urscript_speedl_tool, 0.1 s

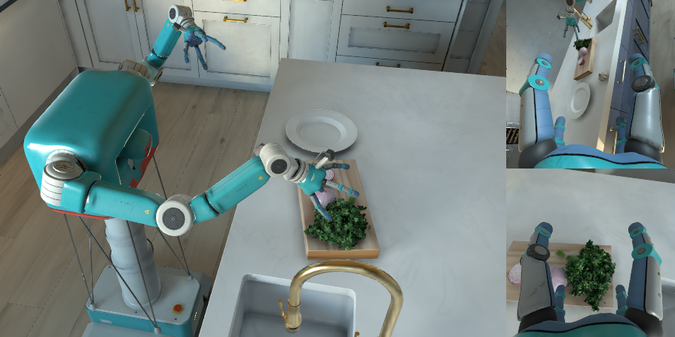R 219 895 895, 79 60 7, -37 57 -73, 126, tips 0 -73 123, 72 0 123, 0 72 123, -72 0 123. L -180 827 1534, 48 33 -81, -87 8 -48, 126, tips 0 73 123, 73 0 123, 0 -73 123, -73 0 123. Camera 1105, -1 67 74, 100 1 0

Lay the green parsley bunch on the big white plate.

speedl(in_tool([-0.046, 0.063, 0.041, 0.00, 0.00, 0.00]), a=5) # right
rq_move(0) # right
set_thumb([0.000, 0.000, 0.000]) # right
set_index([0.000, 0.000, 0.000]) # right
set_middle([0.000, 0.000, 0.000]) # right
set_ring([0.000, 0.000, 0.000]) # right
speedl(in_tool([0.000, 0.000, 0.000, 0.00, 0.00, 0.00]), a=5) # left
rq_move(0) # left
set_thumb([0.000, 0.000, 0.000]) # left
set_index([0.000, 0.000, 0.000]) # left
set_middle([0.000, 0.000, 0.000]) # left
set_ring([0.000, 0.000, 0.000]) # left
